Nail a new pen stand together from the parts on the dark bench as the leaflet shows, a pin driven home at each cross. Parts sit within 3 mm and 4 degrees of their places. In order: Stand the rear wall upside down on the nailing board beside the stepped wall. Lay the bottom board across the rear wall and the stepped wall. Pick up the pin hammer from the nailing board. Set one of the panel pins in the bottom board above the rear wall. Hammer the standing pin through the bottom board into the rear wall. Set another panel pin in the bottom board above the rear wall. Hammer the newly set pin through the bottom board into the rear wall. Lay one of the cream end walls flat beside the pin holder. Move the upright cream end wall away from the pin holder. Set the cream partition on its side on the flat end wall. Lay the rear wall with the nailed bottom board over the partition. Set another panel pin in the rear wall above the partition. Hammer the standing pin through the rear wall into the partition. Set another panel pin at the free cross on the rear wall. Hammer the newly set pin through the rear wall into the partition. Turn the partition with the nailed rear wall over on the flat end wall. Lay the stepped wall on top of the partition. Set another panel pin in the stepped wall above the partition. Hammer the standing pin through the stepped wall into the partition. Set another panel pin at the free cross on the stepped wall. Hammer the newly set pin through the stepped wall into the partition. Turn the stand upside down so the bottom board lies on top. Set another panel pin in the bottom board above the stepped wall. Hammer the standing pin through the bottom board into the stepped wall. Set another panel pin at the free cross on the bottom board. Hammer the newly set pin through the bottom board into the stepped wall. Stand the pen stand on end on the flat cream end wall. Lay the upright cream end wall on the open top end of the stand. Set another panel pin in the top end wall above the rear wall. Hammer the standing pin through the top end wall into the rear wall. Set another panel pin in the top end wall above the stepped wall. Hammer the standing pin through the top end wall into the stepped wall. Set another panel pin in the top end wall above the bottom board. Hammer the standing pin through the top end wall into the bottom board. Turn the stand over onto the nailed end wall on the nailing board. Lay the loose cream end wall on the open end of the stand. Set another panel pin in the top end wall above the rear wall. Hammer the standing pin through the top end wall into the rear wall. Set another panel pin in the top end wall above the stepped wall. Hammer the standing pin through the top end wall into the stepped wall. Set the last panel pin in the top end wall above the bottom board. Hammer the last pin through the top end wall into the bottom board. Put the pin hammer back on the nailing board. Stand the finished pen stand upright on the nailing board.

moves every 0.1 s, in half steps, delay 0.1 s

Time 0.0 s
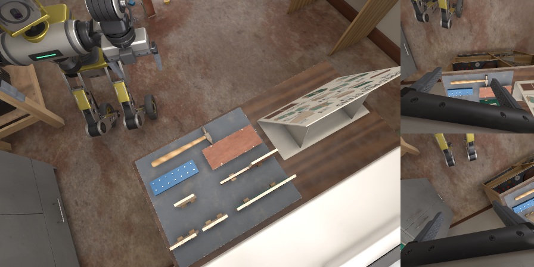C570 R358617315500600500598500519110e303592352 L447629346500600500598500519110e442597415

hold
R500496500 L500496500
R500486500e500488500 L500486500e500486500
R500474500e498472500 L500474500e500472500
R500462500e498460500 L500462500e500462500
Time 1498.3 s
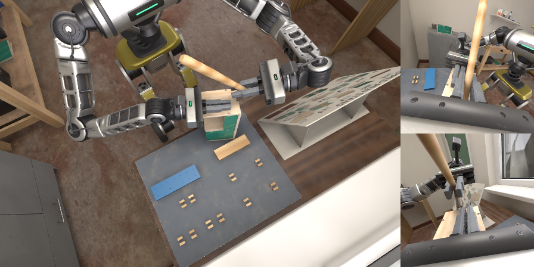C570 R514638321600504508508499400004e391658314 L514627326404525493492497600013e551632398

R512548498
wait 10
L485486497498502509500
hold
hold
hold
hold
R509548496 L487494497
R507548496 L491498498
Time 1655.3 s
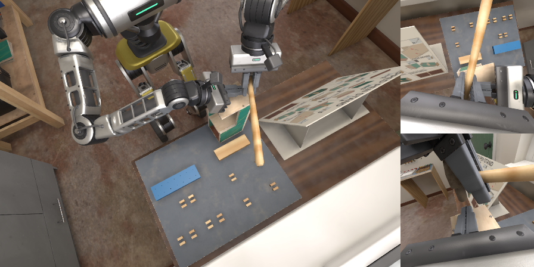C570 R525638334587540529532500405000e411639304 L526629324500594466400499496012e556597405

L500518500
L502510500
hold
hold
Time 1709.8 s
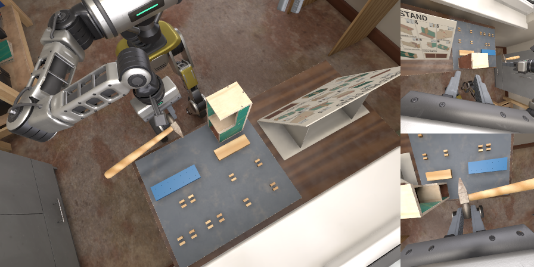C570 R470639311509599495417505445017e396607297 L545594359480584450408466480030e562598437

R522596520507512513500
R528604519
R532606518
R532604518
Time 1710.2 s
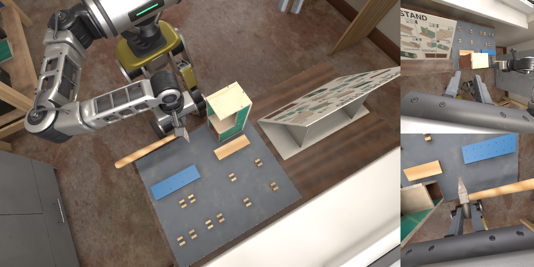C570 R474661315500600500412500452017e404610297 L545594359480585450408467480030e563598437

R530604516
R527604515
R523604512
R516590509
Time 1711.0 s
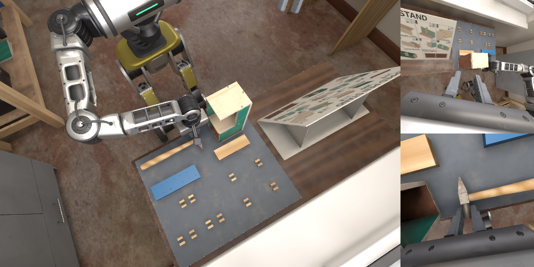C570 R482695320499600498412498452018e414629301 L545593359480585450408467480030e563598437

hold
hold
R504510499
R508518498
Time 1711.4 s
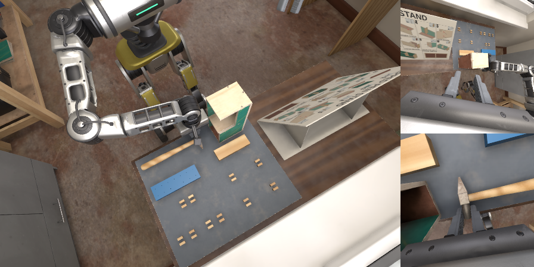C570 R482696320500600499412499452017e414629301 L545594359480585450408467480030e563598437

R506522499
R502516500
hold
R502504500
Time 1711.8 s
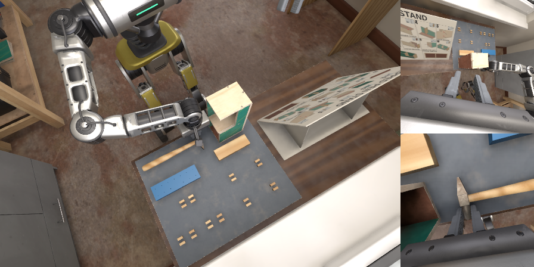C570 R483699320500600499412499452017e415631302 L545594359480585450408467480030e563598437

hold
hold
hold
R500500500500500500500
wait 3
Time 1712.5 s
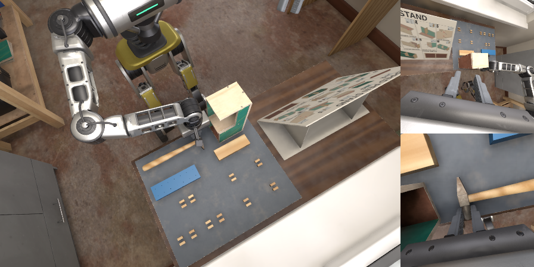C570 R484700320500600498412499453017e415631302 L545594359480585450408466480030e563598437

R500500500500500500516
hold
hold
hold
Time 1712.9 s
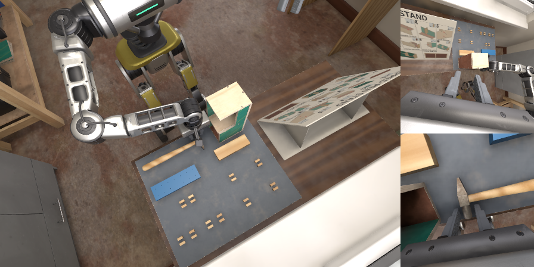C570 R484700320500600498412499453033e415631302 L545594359480585450408467480030e563598437

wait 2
R500492500
R500470500502498500500
R502446498502496498500
R503428495498494492500
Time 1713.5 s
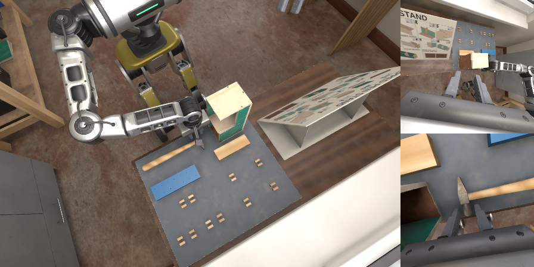C570 R484696320500600499412500452033e415630301 L545594359480585450408466480030e563598437

R507432493494488483500
R513456485491476467500
R516480478487466456500
R516490476486464452500
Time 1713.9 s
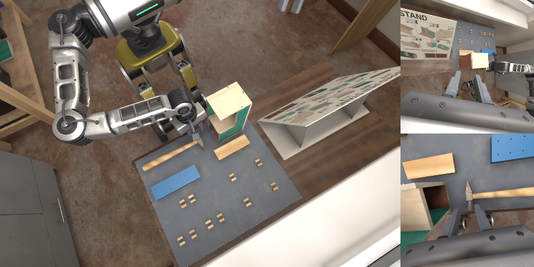C570 R486684318518598495421512440033e409625299 L546594359480584450408466480030e563598437

R518490478488462449500
R518488480488462449500
R516486480486462450500
R515484483486462450500
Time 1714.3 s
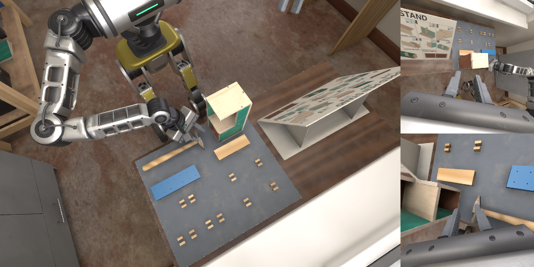C570 R489681313554584496448530420033e392628299 L545594359480585450408466480030e563598437

R515486485488462451500e441504512
R514486487489464453500e457496509
R512484487489466455500e472486504
R508486490490474463500
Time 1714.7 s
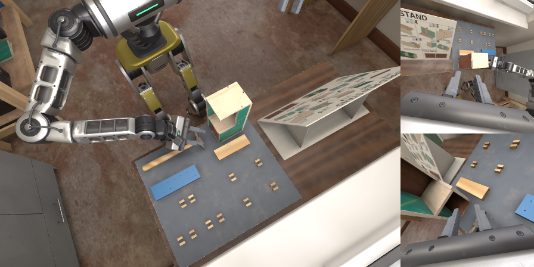C570 R492678310579561508484534407033e379629301 L545594359480585450408466480030e563598437

R508488488492482471500
R507492493493482477500
R505490493493482477500
R505490493492478473500
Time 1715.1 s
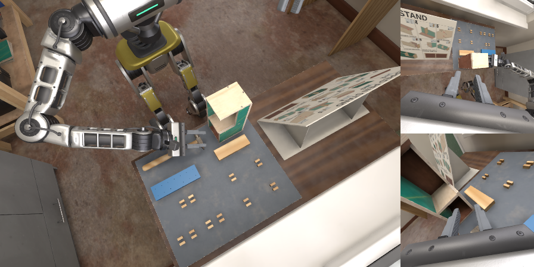C570 R494676308588544518504530405033e376631303 L545594359480585450408466480030e563598437

R505488493491474465500
R504486491490470459500
R506482489487466454500
R511484485486466452479
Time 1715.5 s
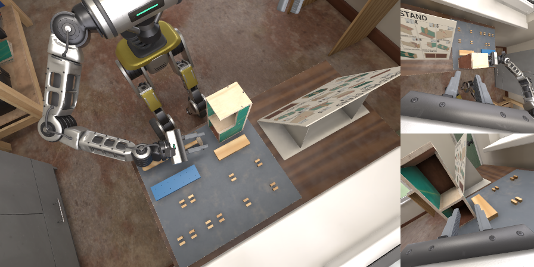C570 R494674306591523533529520406033e376649310 L545594359480585450408466480030e563598437

R532500487487470456500
R555516491491476465500
R571526500494486481500
R575528509
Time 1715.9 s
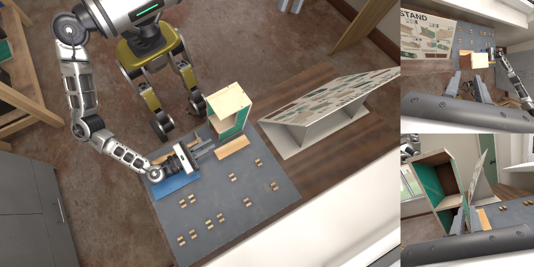C570 R503674303586500551551501414012e393660315 L545594359480585450408467480030e562598437

R565520517
R554508524
R555502530
R558500535
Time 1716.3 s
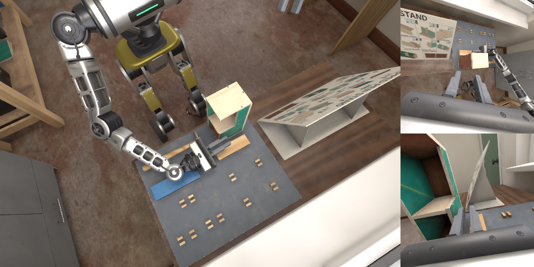C570 R516678308586499551551500414012e409662317 L545594359480585450408467480030e562598437

R553500532
R542500524
R523500514500500500500
hold
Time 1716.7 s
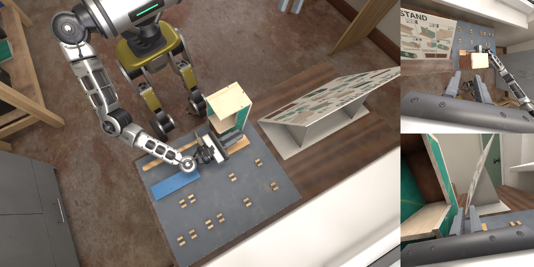C570 R526678314586500551551500414012e417662319 L545594359480585450408467480030e562598437

hold
hold
hold
R482500489
R460502475
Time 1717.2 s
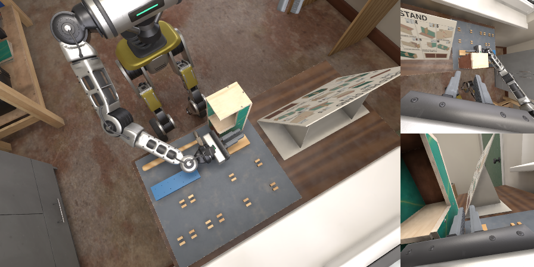C570 R526678314586500551551500414012e418662320 L545594359480585450408466480030e562598437

R437502460
R422500457
R413500463
R416500478500500500540
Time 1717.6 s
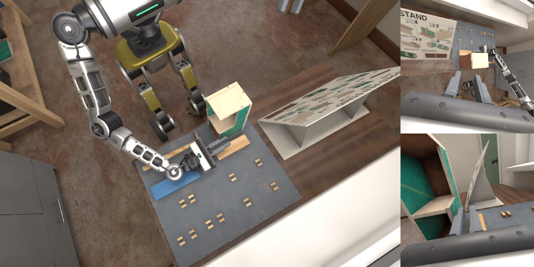C570 R512678306586500551551500414012e408662317 L545594359480585450408466480030e563598437

R438498508500500500540
R462496534502500500540
R477494548502500498540
R481492547502500498537
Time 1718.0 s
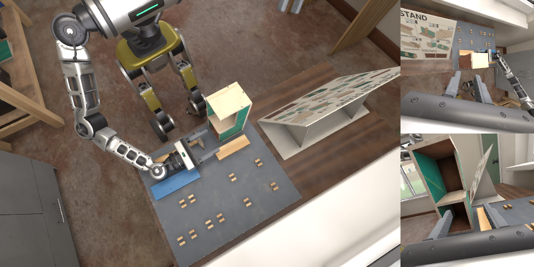C570 R500677309586500551551500414084e394663317 L545594359480585450408466480030e563598437

R484494544502500498500
R487494535
R494496520
R497498507
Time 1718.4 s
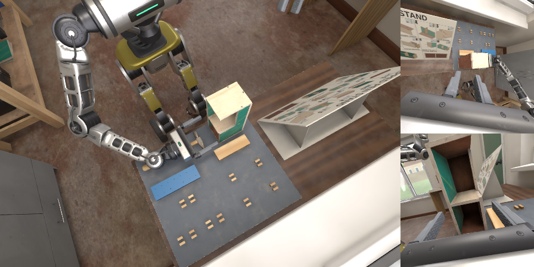C570 R497676317586498550550500414107e386665320 L545594359480585450408466480030e563598437

R500502502
hold
hold
R500500500500502500500
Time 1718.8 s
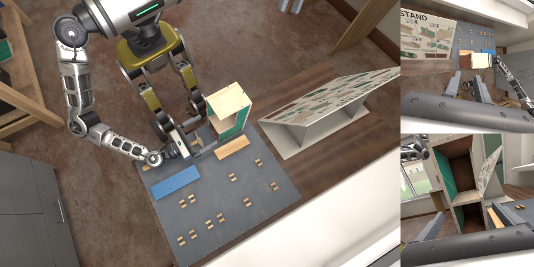C570 R497676317586498551551500414107e386665321 L545594359480585450408466480030e563598437

hold
hold
R520498510
R539498523
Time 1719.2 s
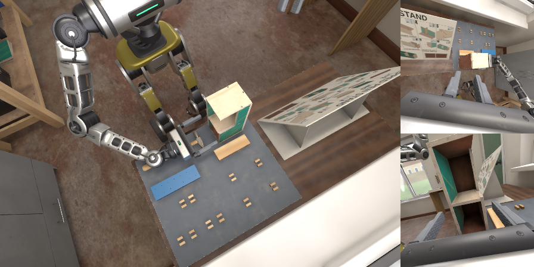C570 R497676318587498550550500413107e385665321 L545594359480585450408467480030e562598437

R551498530
R553498532e539504500
R551498530e539502500
R546500527e537504503
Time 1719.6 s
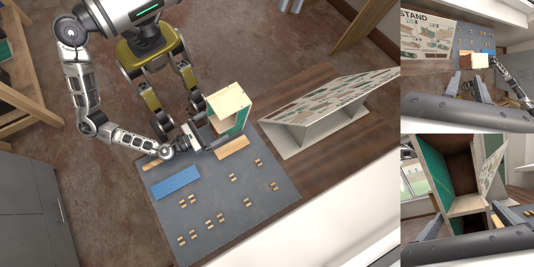C570 R508676324587498550550500413107e393667321 L545594359480585450408467480030e563598437

R541500522e533504503
R534498518e527502505
R520500510e515502503
R507500505e504500501
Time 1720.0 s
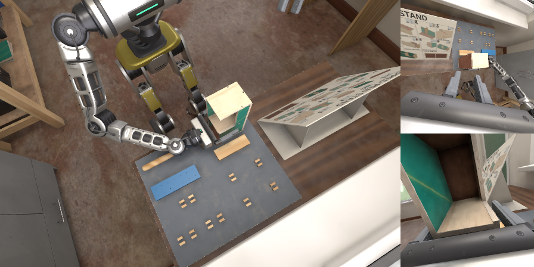C570 R516675329587498550550500413107e400667322 L545594359480585450408467480030e563598437

hold
R500498500500500498460
R500500500500500498460
R500500500500500500460
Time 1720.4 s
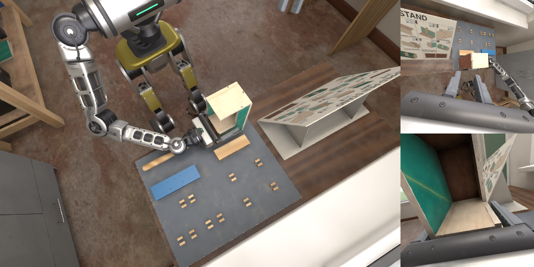C570 R517675329587498550550500413088e401668322 L545594359480585450408467480030e563598437

R500500500500500500460
R498500500500500500460
R500500500500500500460
hold
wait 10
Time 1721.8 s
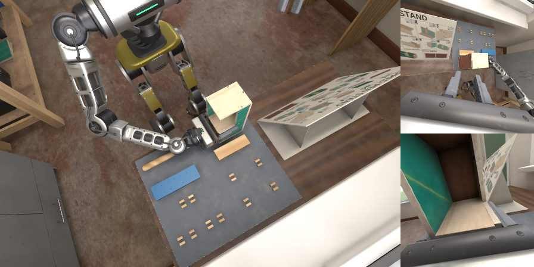C570 R517675329587498550550500413087e401668322 L545594359480585450408466480030e563598437

hold
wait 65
R493478497
R487454495498500502500
R483436489492500512500
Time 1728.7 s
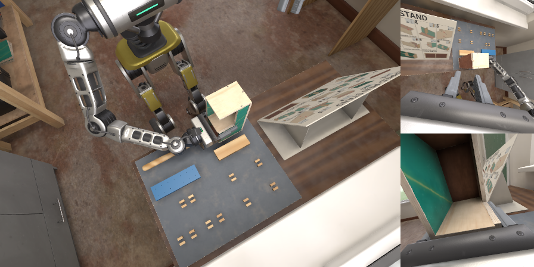C570 R516673328587498550550500413087e400667322 L546594359480585450408466480030e563598437

R482442489487498525500
R483464489479498539500
R484490491473500548500
R483502489470500553500
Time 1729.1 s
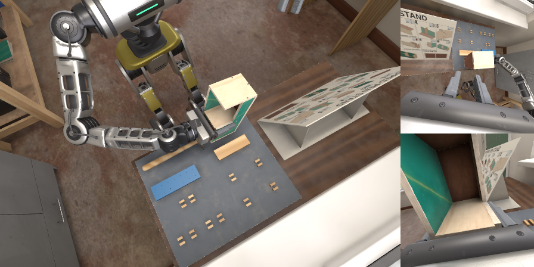C570 R512664326584524549550501413087e395652309 L545594359480585450408466480030e563598437

R481502486468500555500
R480500484468502555500
R481498486470502553500e547398482
R481498486470502553500e556406493
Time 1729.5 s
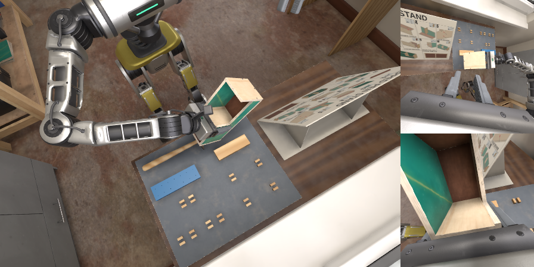C570 R508665324565566538549501413086e400626298 L545594359480585450408467480030e563598437

R478496482470502553500
R476494482470500553500
R476492484470500553500
R479492486472506553500
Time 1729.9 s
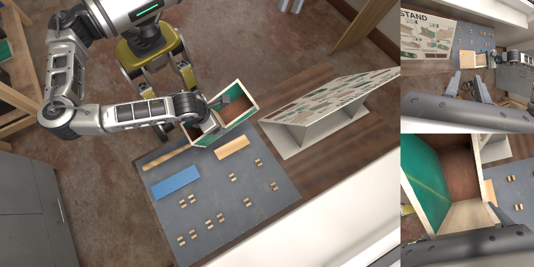C570 R503665320533593519549501413086e413608299 L545594359480585450408467480030e563598437

R479490488475516550500
R486492493485534538500
R494496499492550522500
R501500504498560509500
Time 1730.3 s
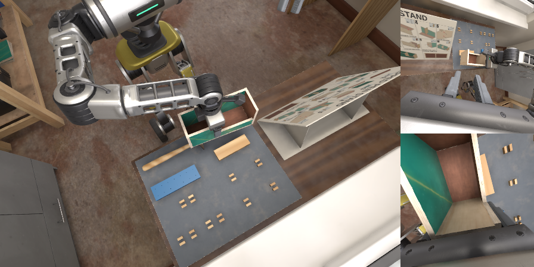C570 R500664318502600502531501405086e428599305 L546594359480585450408467480030e563598437

R503500505500562500500
R505500503500562498500
R505500503500562500500e505488505
R505500505500562500500
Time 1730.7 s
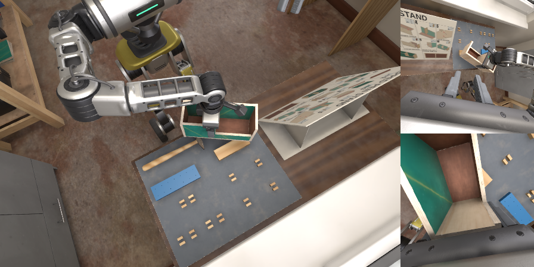C570 R501665319500600500486500401086e430597306 L545594359480585450408467480030e563598437

R507500505500562500500
R509502502500562500500
R512502500500564498500
R516504497500564498500
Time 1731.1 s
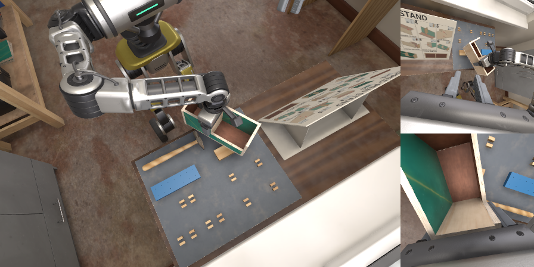C570 R502665319500600500442500418086e432596307 L546594359480585450408466480030e563598437

R518504496500562500500
R518506496500562500500
R517506494500562500500
R517504494500562498500
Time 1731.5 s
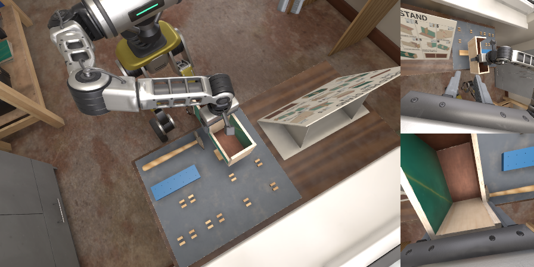C570 R506667318500600500411500454086e436596309 L546594359480585450408466480030e563598437

R519504494500562498500
R521506494498562500500
R522510489498562500500e524498518
R524510487500562500500
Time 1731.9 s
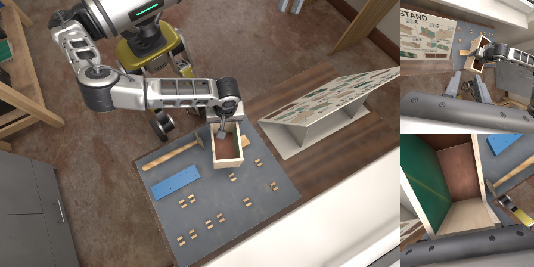C570 R510669317500600500400500499086e439597312 L545594359480585450408467480030e563598437

R525510483500562500500
R527512482500562500500
R529514482498562500500
R529514482498564498500
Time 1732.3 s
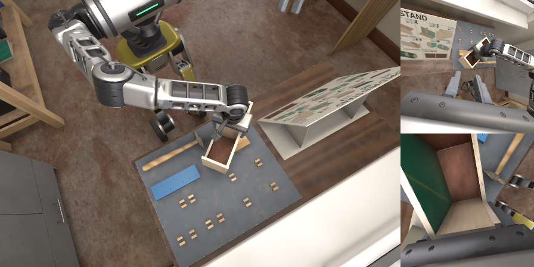C570 R516672313500600500410500544086e445599315 L545594359480585450408467480030e563598437

R529514480498562500500
R529516480498562500500
R527522482500558500500
R518532488500540498500
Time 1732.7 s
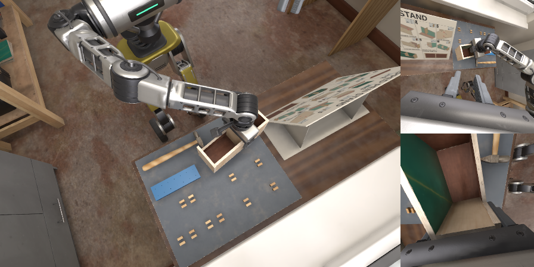C570 R522676309500600500440500580086e452604321 L546594359480585450408467480030e563598437

R509536494498518500500
R504524497498506500500
hold
hold
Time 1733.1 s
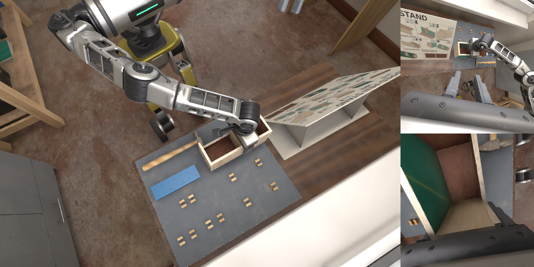C570 R524682308500600500452500588086e456611325 L546594359480585450408466480030e563598437

R498496500
hold
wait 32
R500498500
R500508502
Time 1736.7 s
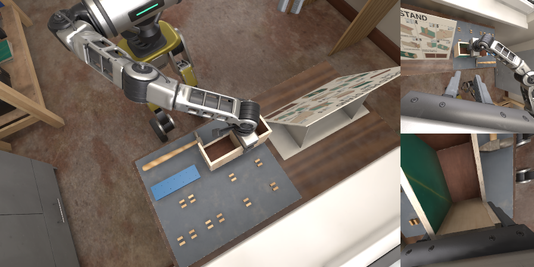C570 R524682308500600500452500588086e455611324 L546594359480585450408466480030e563598437

R500516502
R500512502
hold
hold
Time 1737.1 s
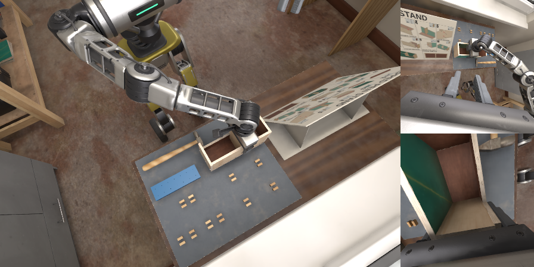C570 R524684308499600499452500588086e456612325 L546594359480585450408466480030e563598437

hold
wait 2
R500502500500500498520
hold
hold
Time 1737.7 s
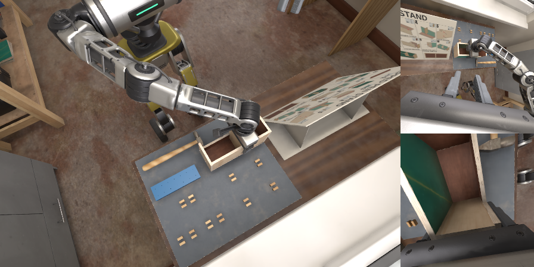C570 R524684308499600499452500587101e456612326 L545594359480585450408466480030e563598437

hold
hold
hold
R500492500
R500474500
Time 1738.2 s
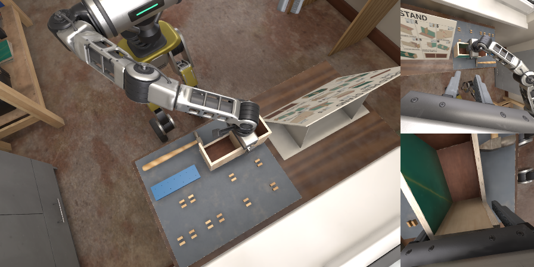C570 R524684308500600499452501588106e456612325 L545594359480585450408466480030e563598437

R500454500
R502434500500500502500
R500422500
R493420497
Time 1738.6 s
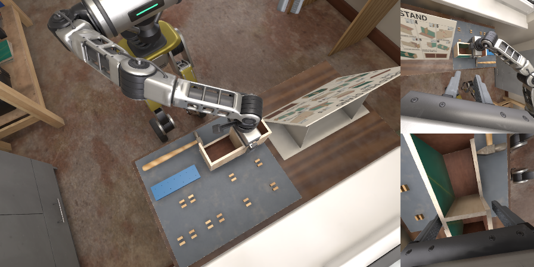C570 R524673308499600499452500588106e455607324 L545594359480585450408466480030e563598437

R480428490
R459444478
R447460470
R452474473
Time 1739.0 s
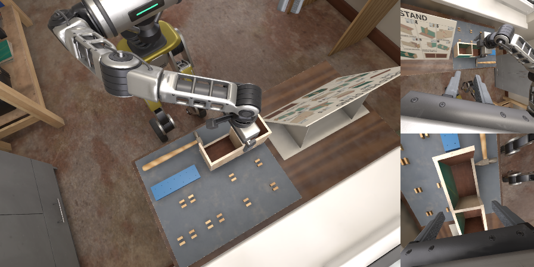C570 R518659305499600499452500588106e450597320 L546594359480584450408466480030e563598437

R466484482
R484492491
R495498497
hold
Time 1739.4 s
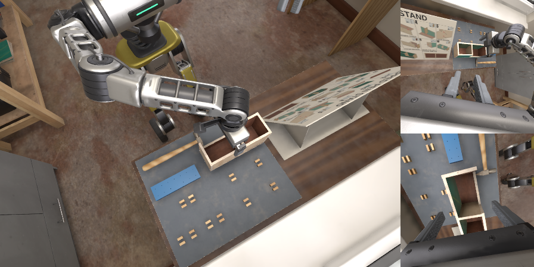C570 R512656302499600499452500588106e442592315 L545594359480585450408466480030e563598437

R500500500
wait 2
R475494499
R447486499
R416478497
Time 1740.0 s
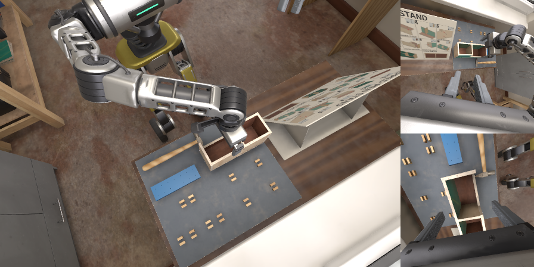C570 R509655301499600499452500588106e440591314 L546594359480585450408466480030e563598437

R396474499
R385470499e386454472
R384470499e386460482
R388470500
